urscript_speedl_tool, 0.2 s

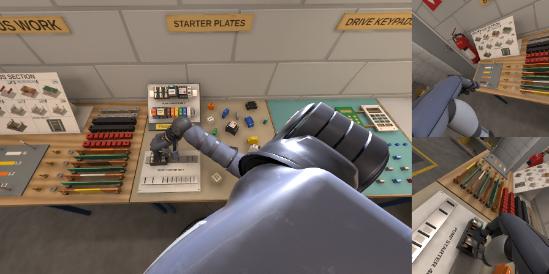R -190 669 331, 0 100 0, -100 0 0, 0, tips 15 37 125, 16 60 125, 7 45 62, -10 43 56, -22 41 51. L -567 297 1, 0 100 0, 70 0 -72, 96, tips 15 12 123, 21 -106 124, 4 -106 125, -13 -107 122, -28 -104 102. Base. Head -44 57. Camera 728, 0 84 54, 100 0 0

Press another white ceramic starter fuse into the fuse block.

speedl(in_tool([0.011, -0.001, 0.008, 0.00, 0.00, 0.00]), a=5) # right
rq_move(255) # right
set_thumb([0.000, 0.000, 0.000]) # right
set_index([0.000, 0.000, 0.000]) # right
set_middle([0.000, 0.000, 0.000]) # right
set_ring([0.000, 0.000, 0.000]) # right
set_little([0.000, 0.000, 0.000]) # right
speedl(in_tool([0.000, 0.000, 0.000, 0.00, 0.00, 0.00]), a=5) # left
rq_move(0) # left
set_thumb([0.000, 0.000, 0.000]) # left
set_index([0.000, 0.000, 0.000]) # left
set_middle([0.000, 0.000, 0.000]) # left
set_ring([0.000, 0.000, 0.000]) # left
set_little([0.000, 0.000, 0.000]) # left
set_base([0.000, 0.000, 0.00])
set_head([0.00, 0.00])
